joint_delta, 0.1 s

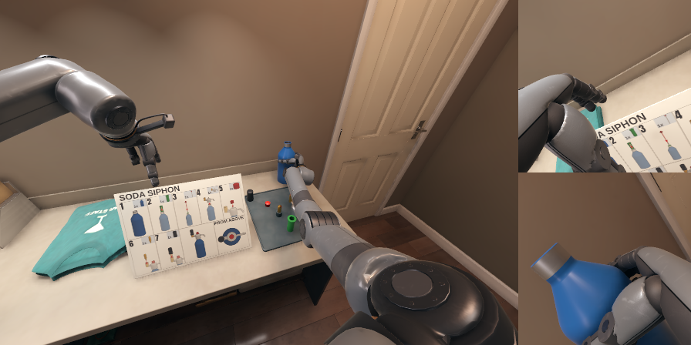R joints 44 23 33 35 12 -5 66, 787 -580 154, 95 21 -23, 22 -98 0, 93, tips 18 -9 123, 29 102 124, 6 101 125, -17 100 121. L joints 96 51 -65 86 -107 83 -124, 606 24 383, 0 0 -100, -100 0 0, 96, tips 17 13 122, 29 -106 123, 6 -107 125, -13 -40 67. Torso joints 738. Base. Head -29 35. Camera 128 -42 649, 72 -39 -58, -48 -88 0

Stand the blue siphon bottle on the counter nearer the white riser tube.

R503504495485506505498485t502543502i498475504m500485500r500491502 L500498499496500499498500t500500500r500500500 B500500500
